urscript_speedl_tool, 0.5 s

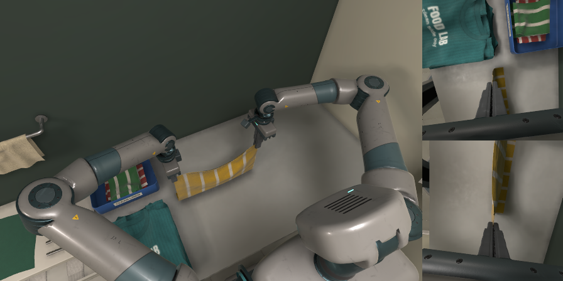R 164 872 641, -1 100 3, -42 -3 91, 2. L -178 867 484, -2 100 2, -41 -3 91, 2. Base. Camera 1119, -3 79 61, 100 4 0

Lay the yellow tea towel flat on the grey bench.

speedl(in_tool([0.000, -0.071, 0.067, 0.17, 0.00, 0.00]), a=5) # right
rq_move(255) # right
speedl(in_tool([0.000, -0.071, 0.065, 0.17, 0.00, 0.00]), a=5) # left
rq_move(254) # left
set_base([0.000, 0.000, 0.000])
